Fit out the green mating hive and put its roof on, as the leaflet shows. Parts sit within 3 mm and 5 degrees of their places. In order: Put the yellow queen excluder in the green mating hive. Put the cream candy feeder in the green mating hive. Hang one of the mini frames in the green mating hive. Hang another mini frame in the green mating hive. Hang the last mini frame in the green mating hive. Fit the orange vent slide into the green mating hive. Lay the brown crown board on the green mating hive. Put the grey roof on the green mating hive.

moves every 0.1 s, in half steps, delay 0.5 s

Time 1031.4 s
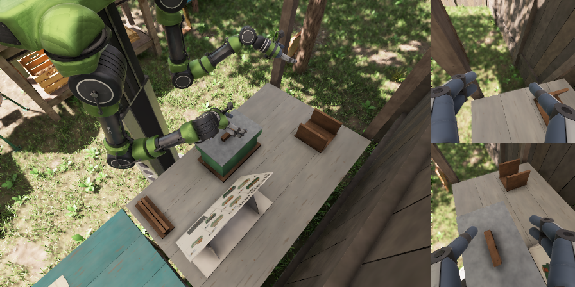C558 R504705402565571527542496409089t500447646i512553647m488552647e394693365 L568693493573557538546500411090t500554646i512447647m488447647e442695471

R533468482505534486500
R527472488504528488500
R515482494
R507492498501508496500
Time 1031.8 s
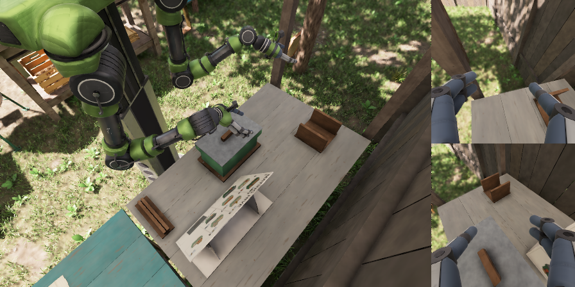C558 R512699398576564512518498402089t500446646i512553647m488553647e393692364 L568693493573557538546500411090t500554646i512447647m488447647e442695470

R500496500
hold
hold
hold
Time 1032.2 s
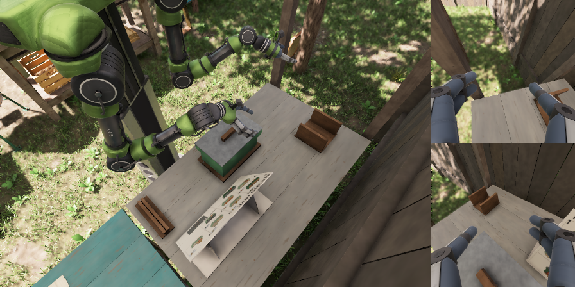C558 R518694395581558498498500400089t500446646i512553647m488553647e394692362 L568693493573557538546500411090t500554646i512447647m488447647e442695470

hold
hold
hold
hold
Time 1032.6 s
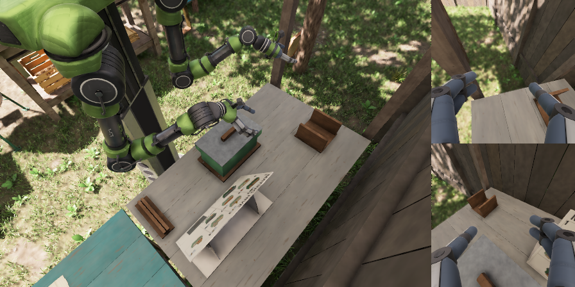C558 R519693395582558496496500400089t500446646i512553647m488553647e394693362 L568693493573557538546500411090t500554646i512447647m488447647e442695470

hold
hold
hold
hold
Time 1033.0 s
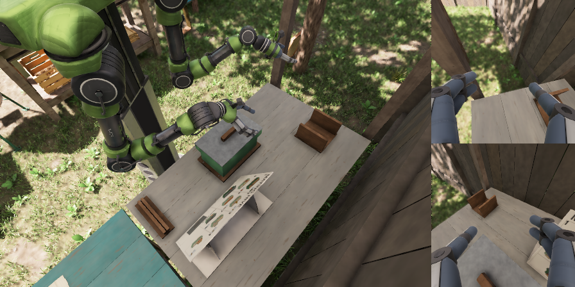C558 R519693395582557497496500400089t500446646i512553647m488553647e394693362 L568693493573557538546500411090t500554646i512447647m488447647e442695470

hold
hold
hold
hold
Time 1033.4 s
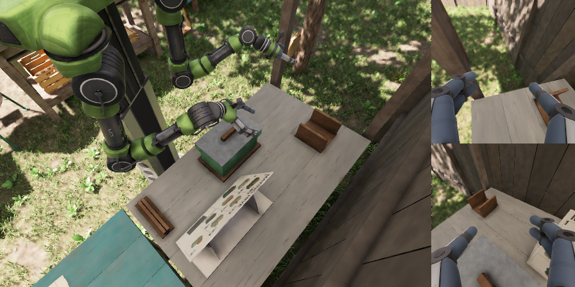C558 R519693395582557497496500400089t500446646i512553647m488553647e394693362 L568693493573557538546500411090t500554646i512447647m488447647e442695470

done
